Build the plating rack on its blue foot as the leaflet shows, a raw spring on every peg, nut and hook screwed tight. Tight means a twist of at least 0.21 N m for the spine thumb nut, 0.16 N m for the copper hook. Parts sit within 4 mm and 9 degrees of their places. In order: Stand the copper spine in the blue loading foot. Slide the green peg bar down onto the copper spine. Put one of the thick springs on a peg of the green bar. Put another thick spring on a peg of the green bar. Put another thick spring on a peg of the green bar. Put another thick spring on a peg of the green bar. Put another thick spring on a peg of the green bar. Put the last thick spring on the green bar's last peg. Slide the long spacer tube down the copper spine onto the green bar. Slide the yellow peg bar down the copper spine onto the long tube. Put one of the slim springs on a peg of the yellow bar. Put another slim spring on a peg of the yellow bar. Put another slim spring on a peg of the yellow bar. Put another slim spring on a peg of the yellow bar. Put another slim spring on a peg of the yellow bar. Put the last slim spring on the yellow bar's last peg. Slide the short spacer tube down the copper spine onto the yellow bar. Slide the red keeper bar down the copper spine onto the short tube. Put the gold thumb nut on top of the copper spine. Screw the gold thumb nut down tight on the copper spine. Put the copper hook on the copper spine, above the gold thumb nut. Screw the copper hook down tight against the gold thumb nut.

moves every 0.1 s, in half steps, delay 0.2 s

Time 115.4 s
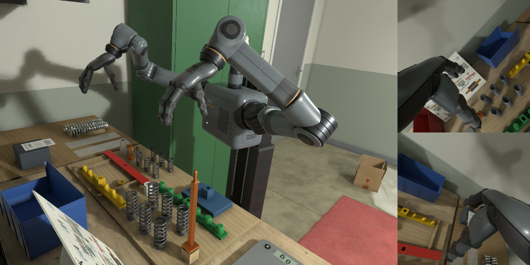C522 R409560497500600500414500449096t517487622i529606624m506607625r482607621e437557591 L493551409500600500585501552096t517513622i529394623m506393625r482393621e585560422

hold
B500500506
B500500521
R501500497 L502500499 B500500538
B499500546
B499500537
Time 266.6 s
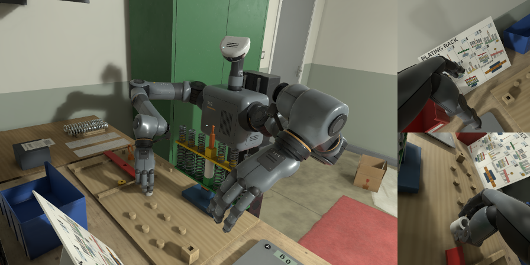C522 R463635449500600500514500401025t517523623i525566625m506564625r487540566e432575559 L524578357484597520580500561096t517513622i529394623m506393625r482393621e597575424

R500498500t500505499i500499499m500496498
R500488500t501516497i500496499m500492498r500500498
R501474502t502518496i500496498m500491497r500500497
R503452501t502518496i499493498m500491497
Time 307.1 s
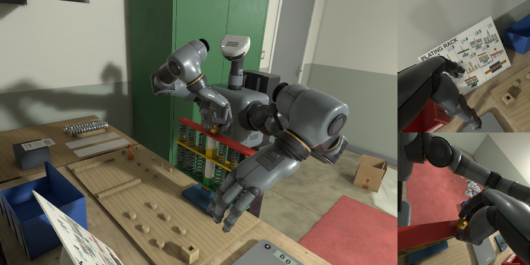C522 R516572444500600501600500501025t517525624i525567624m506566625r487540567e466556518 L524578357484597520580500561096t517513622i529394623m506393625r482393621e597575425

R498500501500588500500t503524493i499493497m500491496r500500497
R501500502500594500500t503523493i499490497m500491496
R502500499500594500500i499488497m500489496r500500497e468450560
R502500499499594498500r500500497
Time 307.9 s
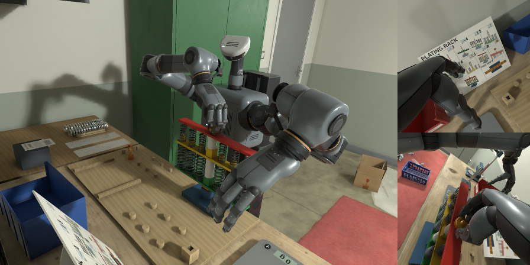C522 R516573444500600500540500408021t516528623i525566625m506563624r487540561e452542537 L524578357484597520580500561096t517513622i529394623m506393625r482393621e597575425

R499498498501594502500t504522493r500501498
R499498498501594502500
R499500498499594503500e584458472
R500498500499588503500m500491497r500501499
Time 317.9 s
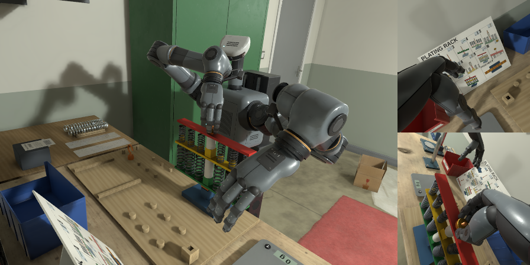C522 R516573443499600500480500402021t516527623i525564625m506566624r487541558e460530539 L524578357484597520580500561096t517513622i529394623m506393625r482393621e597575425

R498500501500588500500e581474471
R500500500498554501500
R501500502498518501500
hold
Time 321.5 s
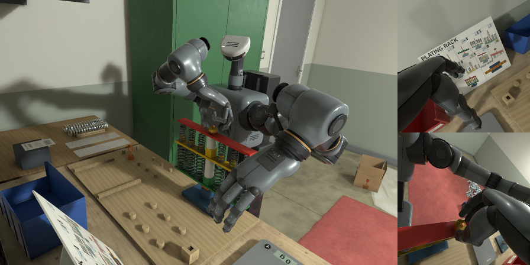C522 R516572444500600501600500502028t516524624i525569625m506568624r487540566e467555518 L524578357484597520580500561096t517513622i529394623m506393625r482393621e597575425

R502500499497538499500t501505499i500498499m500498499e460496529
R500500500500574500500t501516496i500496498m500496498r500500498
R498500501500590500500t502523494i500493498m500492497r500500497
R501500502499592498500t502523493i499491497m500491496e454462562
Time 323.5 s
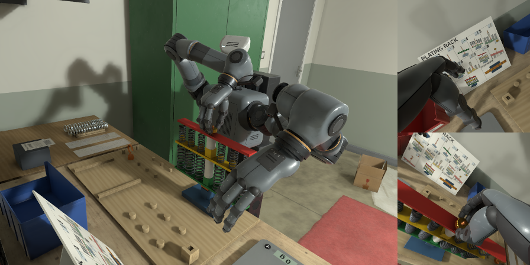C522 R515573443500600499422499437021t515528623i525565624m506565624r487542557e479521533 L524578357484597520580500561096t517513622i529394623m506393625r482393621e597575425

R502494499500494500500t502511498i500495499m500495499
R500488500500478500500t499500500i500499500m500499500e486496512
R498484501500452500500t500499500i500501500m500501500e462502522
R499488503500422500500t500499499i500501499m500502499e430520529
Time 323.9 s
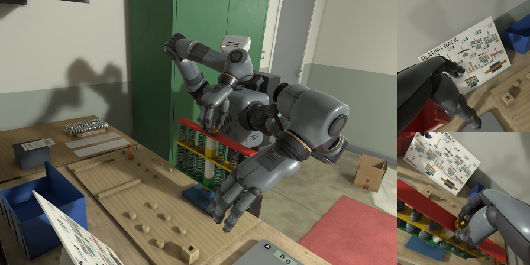C522 R516573443500600500425499434022t516527623i525566625m506565624r487542557e479521534 L524578357484597520580500561096t517513622i529394623m506393625r482393621e597575425

R499498503502404499500t500499500i500503500m500503500e414538527
R500502500501398497500t500497500i500503500m500503500r500499503
R502502499499396498500t501498500i500503500r500499505
R502502499499396498500m500502500r500498506
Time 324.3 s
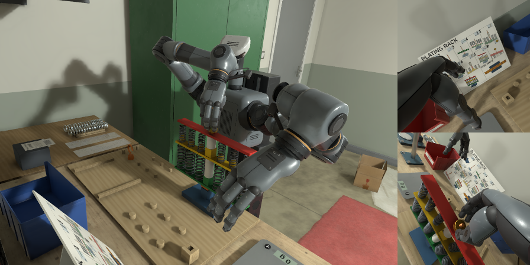C522 R516571444500600500475500403026t516525623i525568624m506568624r487542557e466525539 L524577358484597520580500561096t517513622i529394623m506393625r482393621e597575425

R503502501501396497500i500501500r500499506e462572481
R503502501502396499500
R501500502502396499500r500500503
R501502502501396497500
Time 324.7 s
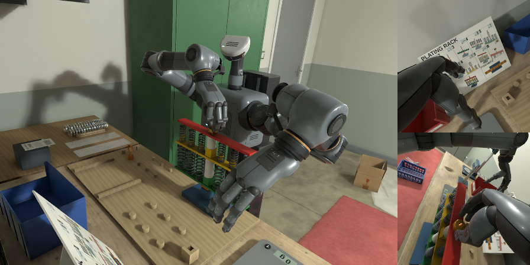C522 R516571444500600500551501414029t517524623i526570624m506570624r487540564e453540538 L524578357484597520580500561096t517513622i529394623m506393625r482393621e597575425

R503502501501394497500
R503502503502394499500e573522429
R505502502502418499500
R505500502502460499500
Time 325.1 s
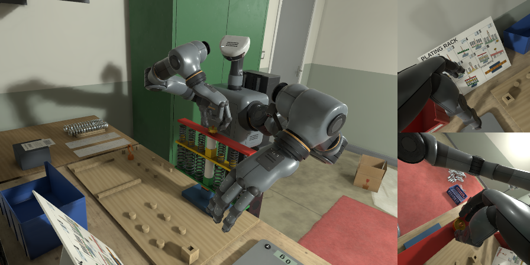C522 R516571444500600500597500476029t517524623i526570624m506570624r487540566e458553525 L524578357484597520580500561096t517513622i529394623m506393625r482393621e597575425

hold
hold
hold
hold
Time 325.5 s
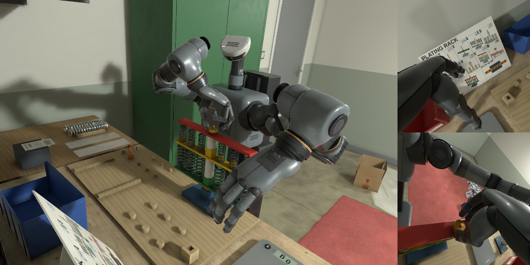C522 R516571444500600501600500504029t517524623i526570624m506570624r487540566e467554518 L524578357484597520580500561096t517513622i529394623m506393625r482393621e597575425

R503508501500502500500t500501500i500498500m500498500
R503514501500504500500t500504500i500496500m500496500
R501510502t500499500
R498504501498500501500i500496500m500496500
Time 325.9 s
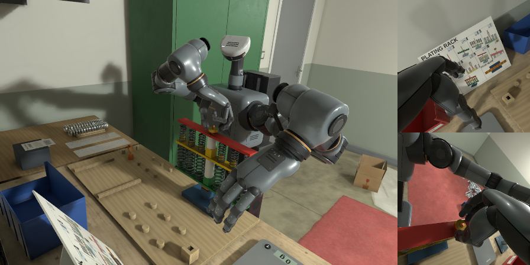C522 R516572444500600501600500502029t517524623i526569624m506569624r487540566e466554518 L524578357484597520580500561096t517513622i529394623m506393625r482393621e597575425

R500502500498502501500i500496500m500496500
R502500499498510501500i500496500m500496500
R500500500500538500500i500496500m500496500
R498500501500570500500t501504500i500499500m500499500e442488549
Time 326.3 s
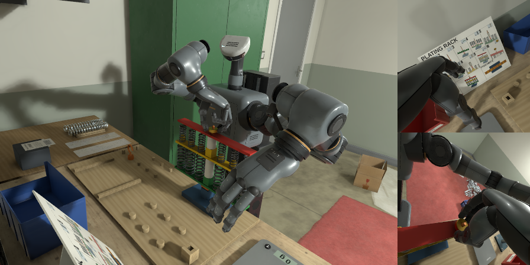C522 R516573444500600500600500500026t516522623i525564625m506564624r487540566e465555518 L524578357484597520580500561096t517513622i529394623m506393625r482393621e597575425

R498500501500588500500t502513498i500496499m500496498r500500498
R501500502500592500500t502521495i499493497m500493497r500500497
R503500501500594500500t503522494i499490497m500491496e472446559
R502500499497594499500t502522494i499488496m500489495r500500497
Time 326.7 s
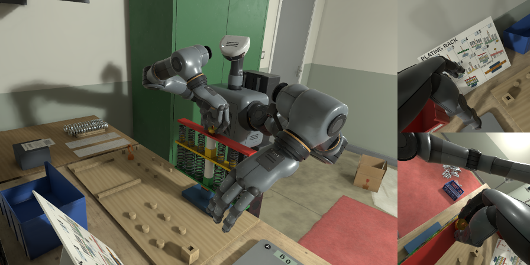C522 R516573444499600500586501449022t516524623i525563625m506563624r487540565e455553527 L524578357484597520580500561096t517513622i529394623m506393625r482393621e597575425

R501498497497594499500r500500497
R500498500500594500500m500489496e530426531
R500498500500594500500t504521494i499489497r500500497
R500498500498594501500
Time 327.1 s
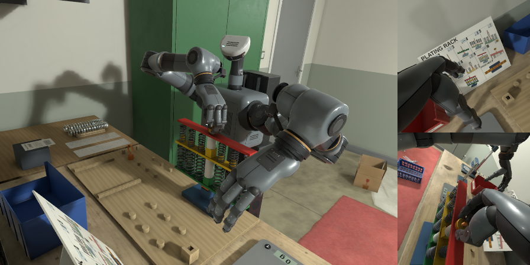C522 R516573444500600501532501405021t515525623i525562624m506563624r487540562e453540538 L524578357484597520580500561096t517513622i529394623m506393625r482393621e597575425

R499498498498594501500e568442492
R499498498501594502500r500501498
R500498500501596502500
R500498500499588503500e585474470
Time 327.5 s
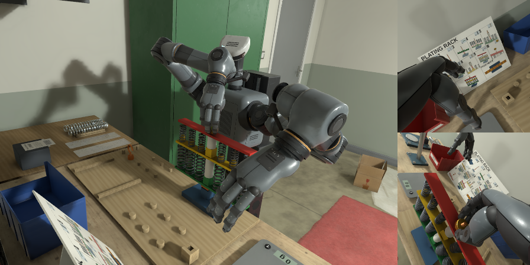C522 R516573443500600500463500407021t516525623i525562625m506562624r487540559e464526539 L524578357484597520580500561096t517513622i529394623m506393625r482393621e597575425

R501498502499554503500t503522494r500501499
R501498502501520502500
hold
hold
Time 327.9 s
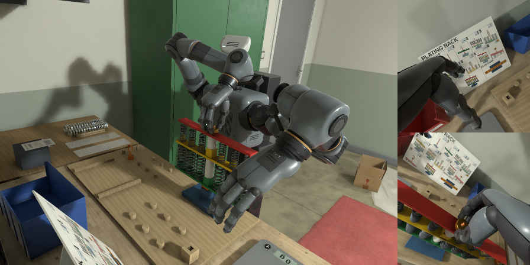C522 R516573443500600500422499437021t516525623i525562625m506563624r487542557e479520534 L524578357484597520580500561096t517513622i529394623m506393625r482393621e597575425

R501498502500500500500
hold
R503494501500492500500t501511498i500494498m500494498
R500488500500478500500t499500500i500499500m500499500
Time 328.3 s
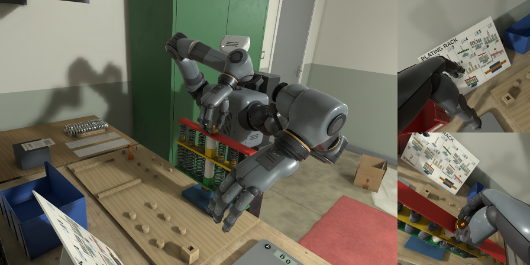C522 R516573443500600500422500438021t516525623i525562625m506563624r487542557e480520534 L524578357484597520580500561096t517513622i529394623m506393625r482393621e597575425

R498484501500454500500t500499500i500501500m500501500
R499486503500422500500t500499500i500502500m500502500e430518530
R500496504500402500500t500498500i500502500m500502500e415534530
R501502502499398498500t500497500i500503500m500503500
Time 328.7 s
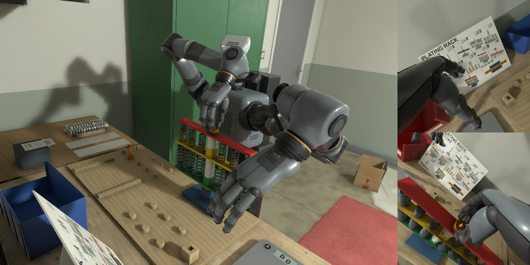C522 R516571443499600500441500419023t516524623i525563625m506563625r487542557e475521536 L524578357484597520580500561096t517513622i529394623m506393625r482393621e597575425

R500504500501396497500i500503500m500503500
R500504500502396499500t500500499e440568496
R500502500500396500500t500501500i500502500m500503500r500500501
R501500502501396497500i500503500m500503500r500499505
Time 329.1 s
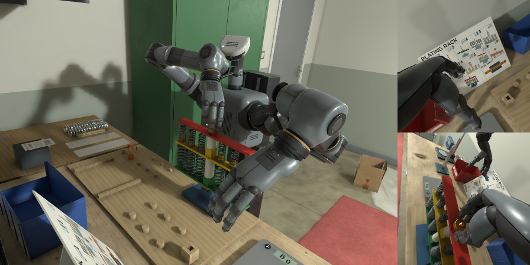C522 R516571444499600500515500401029t516521623i525567625m506567625r487542557e458532540 L524578357484597520580500561096t517513622i529394623m506393625r482393621e597575425

R501502502501396497500t501501501r500498506
R501502502502396499500r500499506
R501502502502396499500t501501500r500500505e546542434
R503500501502394499500
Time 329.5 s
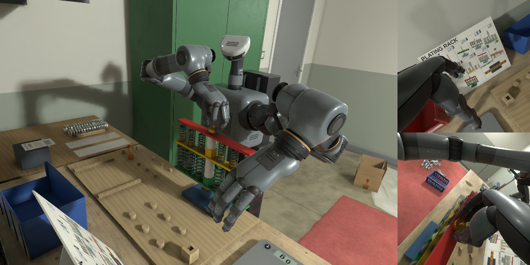C522 R516571444499600499580500440031t516522624i526570625m506570625r487540562e452548533 L524578357484597520580500561096t517513622i529394623m506393625r482393621e597575425

R505500502502418499500r500500502
R505502502502460499500
hold
hold
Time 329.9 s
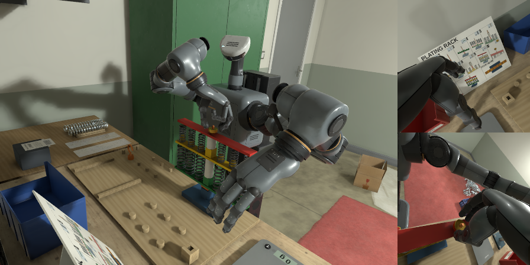C522 R516571444500600499600500502030t517523624i526570625m506570625r487540566e464554519 L524578357484597520580500561096t517513622i529394623m506393625r482393621e597575425

hold
hold
R504508498t500503500i500496500m500496500
R502514499500504500500t500505500i499494500m500494500
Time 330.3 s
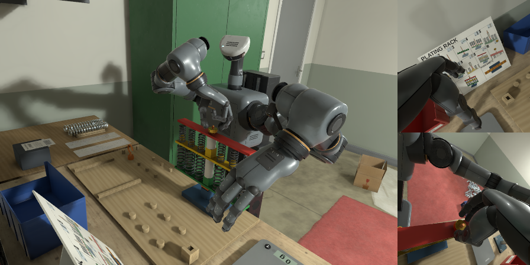C522 R516571444500600500600500503030t517523624i526570625m506570625r487540566e466554518 L524578357484597520580500561096t517513622i529394623m506393625r482393621e597575425

R500510500t499500500i499494500
R498504501500506500500t500499500i500498500m500494500
R500502500501538502500t501506499i500497499m500498499e467492526
R501502497501572502500t502517496i500494498m500496498r500500498
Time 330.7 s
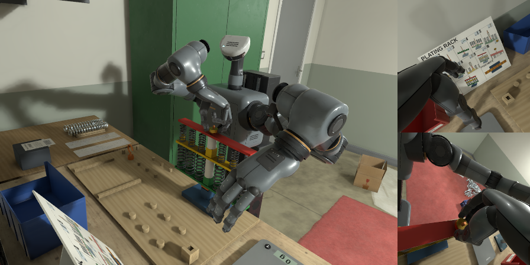C522 R516573444500600500600500501025t516523624i525565625m506565625r487540566e465555519 L524578357484597520580500561096t517513622i529394623m506393625r482393621e597575425

R500500500500588500500t503525493i499490496m500493496r500500497
R499500503499594498500t503523493i499488496m500491496e453460565
R501500502499594498500i499487496m500490496r500500497
R502498499500594500500r500500497
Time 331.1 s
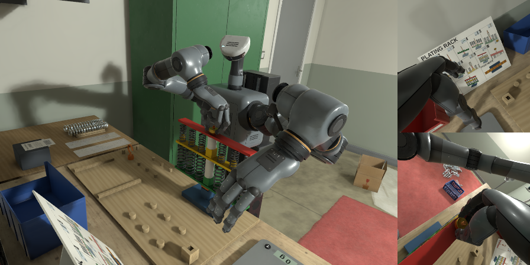C522 R516573444499600501586501449021t516527623i525565625m506564624r487540564e456553527 L524578357484597520580500561096t517513622i529394623m506393625r482393621e597575425

R504498498498594501500
R502500499498594501500r500500497e529424534
R500498500498594501500
R500498500498594501500
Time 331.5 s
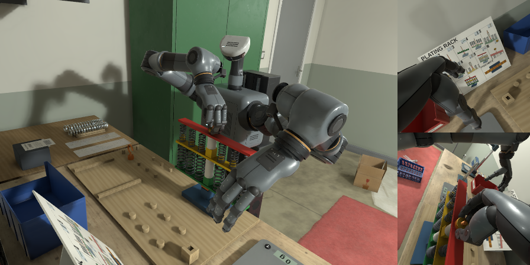C522 R516573444499600501532501405021t516527623i525565625m506564624r487540561e453539538 L524578357484597520580500561096t517513622i529394623m506393625r482393621e597575425

R500498500498594501500t505522493r500501498e570444491
R501498497500594500500
R499498498501594502500
R500498500501588502500r500501499e585474470
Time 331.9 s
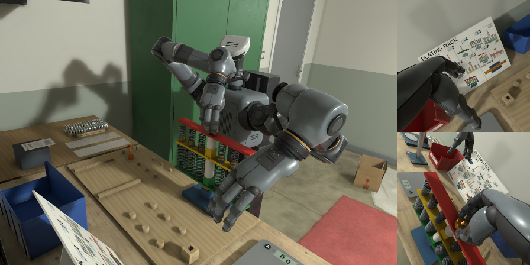C522 R516573444500600500462500407021t516527623i525565625m506564624r487541558e465525540 L524578357484597520580500561096t517513622i529394623m506393625r482393621e597575425

R501498502499554503500
R501498502499520503500
hold
hold
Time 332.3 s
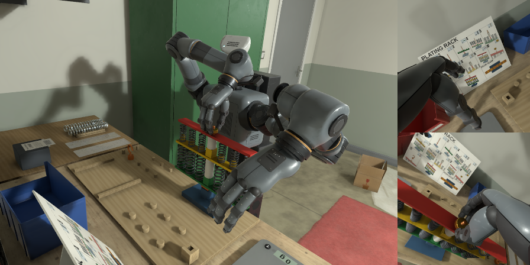C522 R516573443500600500422499437021t517527623i525565625m506564624r487542557e480520534 L524578357484597520580500561096t517513622i529394623m506393625r482393621e597575425

hold
hold
hold
R501496502
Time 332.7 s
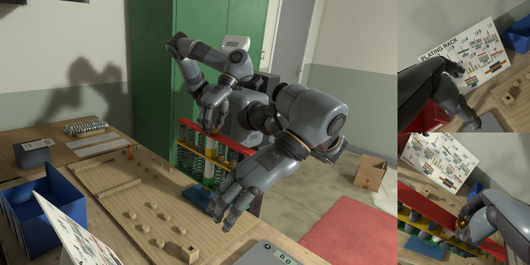C522 R515573443499600500422499438021t517527623i525565625m506564624r487542557e481520534 L524578357484597520580500561096t517513622i529394623m506393625r482393621e597575425

R501496502
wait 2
R501490502500486500500t503517495i499490497m500493497
R501482502500466500500t501506499i500497499m500498499
R498482501500436500500t499500500i500501500m500501500
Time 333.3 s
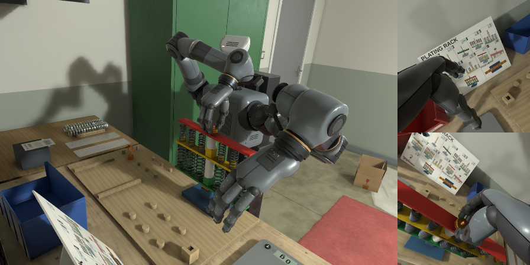C522 R516573443499600500422499438021t517527623i525565625m506564624r487542557e481520534 L524578357484597520580500561096t517513622i529394623m506393625r482393621e597575425

R499488503499410498500t499499500i500501500m500501500e420526531
R500500504501398497500t499496500i500504500m500503500e414542528
R499502503502396499500t500495500i500505500m500505500r500499503
R500504500500396500500t500497500m500505500r500499505
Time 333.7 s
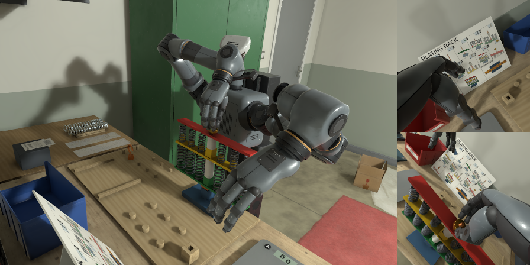C522 R516571443499600500457500410021t517528623i525566625m506564624r487542557e469523539 L524578357484597520580500561096t517513622i529394623m506393625r482393621e597575425

R501504502499396498500i500502500r500499505
R501502502501396497500r500499505e465574471
R499502503502396499500r500499505
R501504502502396499500
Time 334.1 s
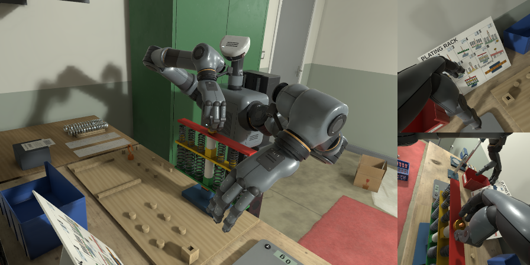C522 R516571444499600500534500406030t517523623i526570625m506569624r487541561e454537539 L524578357484597520580500561096t517513622i529394623m506393625r482393621e597575425

R503504501502394499500
R502502499502396499500
R503502501504402498500e577514434 L502500499
R503502503504438498500
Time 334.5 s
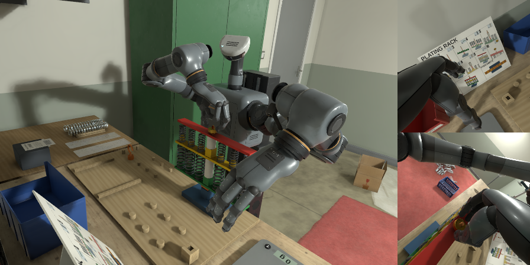C522 R515571444499600499591501458030t517523623i526570625m506570624r487540566e455551527 L524578357484597520580500561096t517513622i529394623m506393625r482393621e597574425

R506500504502478499500
hold
hold
hold
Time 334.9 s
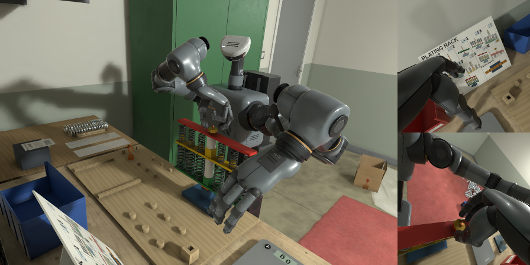C522 R516571444500600500600500503030t517523623i526570625m506570624r487540566e466553519 L524578357484597520580500561096t517513622i529394623m506393625r482393621e597575425

hold
R499502498
hold
hold
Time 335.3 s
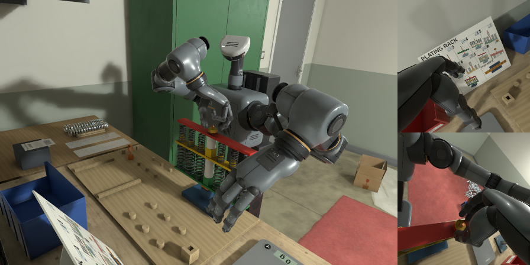C522 R516571444500600500600500503030t517523623i526570625m506570624r487540566e466553519 L524578357484597520580500561096t517513622i529394623m506393625r482393621e597575425

hold
hold
hold
R503508501500502500500t500504500i500495500m500496500
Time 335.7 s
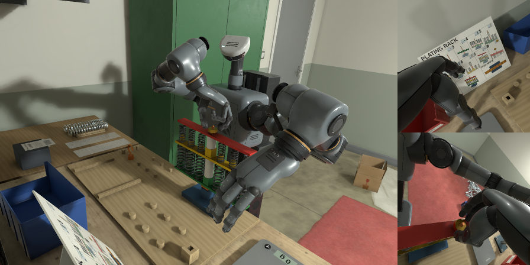C522 R515571444500600500600500503030t517523623i526570625m506570624r487540566e466553519 L524578357484597520580500561096t517513622i529394623m506393625r482393621e597575425

R504514500
R503510501498502501500t500499500i500495500m500496500
Rt500499500i500499500m500501500
R500500500t501508498i500497499m500497499r500500499
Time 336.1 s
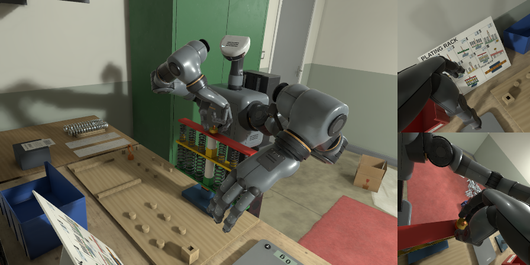C522 R516573444500600500600500502025t517525623i525567625m506567624r487540566e465554519 L524578357484597520580500561096t517513622i529394623m506393625r482393621e597575425

R500500500500508500500t502518496i499493498m500494498r500500497
R502500499500540500500t501516497
R500500500500572500500i499492498m500493498r500500497
R498500501499586498500t502515496m500492497r500500497e443470562
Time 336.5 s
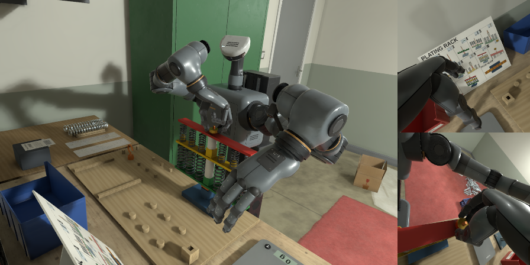C522 R516573444499600500600501495022t517527623i525565624m506566624r487540564e464555519 L524578357484597520580500561096t517513622i529394623m506393625r482393621e597575425

R500500500499592498500t502517495i499491497m500491496
R502500499500594500500t503519494i499490497m500490496r500500497
R502500499500594500500t503520494r500500497
R501500497499594498500
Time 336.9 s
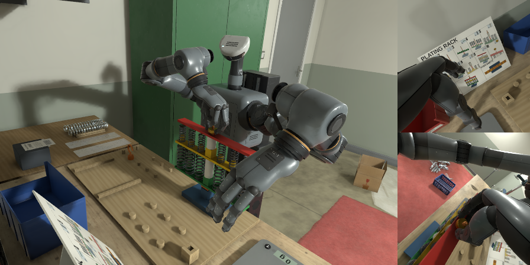C522 R516573444499600500576501435022t516527623i525564624m506566624r487540561e453549531 L524578357484597520580500561096t517513622i529394623m506393625r482393621e597575425

R499500498497594499500r500501498
R498500501498594501500e546428518
R500498500500594500500
R499498498499594498500r500501499
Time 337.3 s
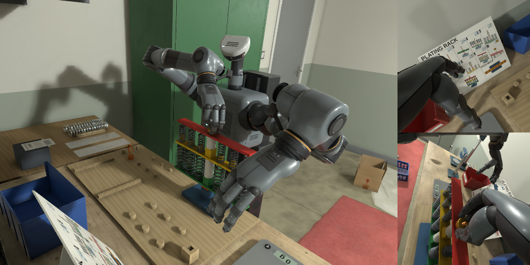C522 R516573444500600500515500401021t516527623i525564624m506566624r487541558e455535540 L524578357484597520580500561096t517513622i529394623m506393625r482393621e597575425

R499500498500594500500e579454481
R500498500500594500500
R501498502500588500500
R501498502500554500500
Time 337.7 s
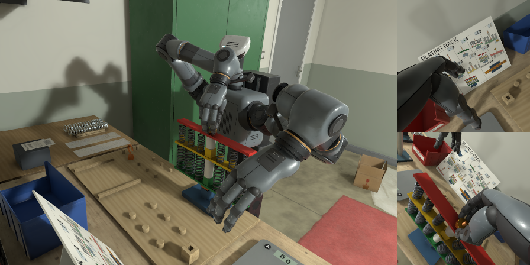C522 R516573443500600500446500416021t516527623i525564624m506566624r487542557e469523539 L524578357484597520580500561096t517513622i529394623m506393625r482393621e597575425

hold
R496498502t503517495i499492498m500491497r500501499
Rt502513497i500494499m500493498
Ri499494498
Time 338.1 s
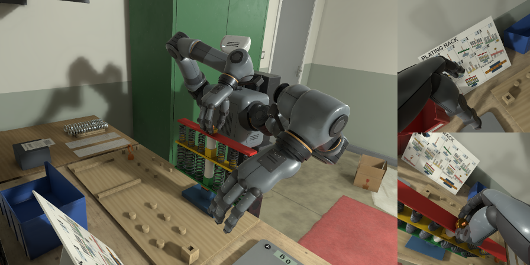C522 R516573443500600500422500438021t516527623i525564624m506566624r487542557e480520534 L524578357484597520580500561096t517513622i529394623m506393625r482393621e597575425

hold
hold
R499498503
hold
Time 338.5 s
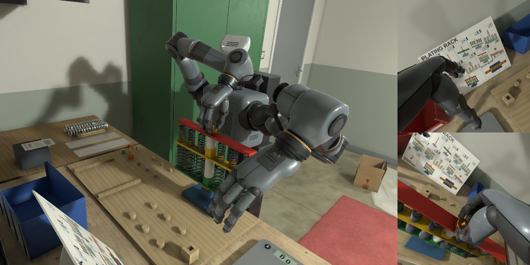C522 R516573443500600500422500437022t517527623i525565624m506566624r486543556e480520534 L524578357484597520580500561096t517513622i529394623m506393625r482393621e597575425

hold
hold
R501490502500486500500t501507498i500497499m500496498e496494510
R501484502500468500500t500499500i500500501m500499500
R498484501500438500500i500501500m500501500
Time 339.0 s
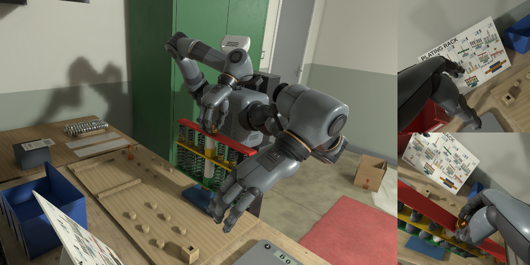C522 R515573444500600500422500437022t517527623i525565624m506566624r486543556e480520534 L524578357484597520580500561096t517513622i529394623m506393625r482393621e597575425

R499494503500410500500t500498500i500502500m500502500
R499502503500398500500t500497500i500504499m500504500r500499503e413542525
R498502501500396500500i500504500m500503500r500499505
R500502500502396499500r500499505
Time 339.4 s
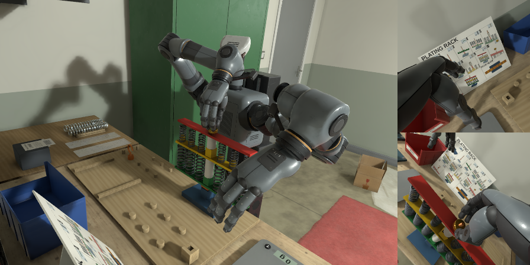C522 R516571444499600500457500410024t517526623i525566624m506566624r486543556e469523539 L524578357484597520580500561096t517513622i529394623m506393625r482393621e597575425

R503502501501396497500m500501500r500499505
R503502501501396497500r500499505e466576470
R500502500502396499500r500499505
R500500500502394499500
